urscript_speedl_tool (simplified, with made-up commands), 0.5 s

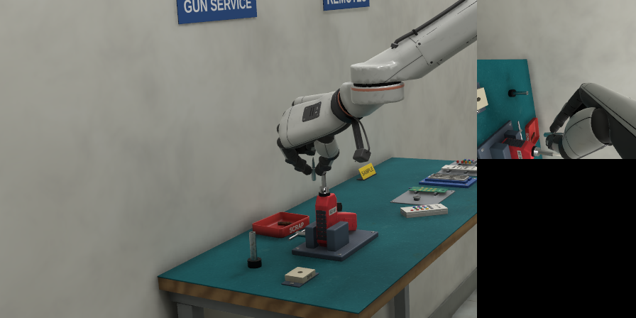R 124 319 1460, 14 69 71, -96 -9 27, 0, tips 21 51 177, 23 78 178, 9 62 97, -14 58 86, -31 58 78. Base. Camera 1305, -1 20 98, 100 7 0

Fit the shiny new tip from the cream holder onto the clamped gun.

speedl(in_tool([-0.115, -0.006, 0.035, -0.08, -0.30, -0.04]), a=5)
rq_move(255)
set_thumb([0.000, 0.000, 0.000])
set_index([0.000, 0.000, 0.000])
set_middle([0.000, 0.000, 0.000])
set_ring([0.001, 0.002, -0.002])
set_little([0.001, 0.001, -0.003])
set_base([0.000, 0.000, 0.000])
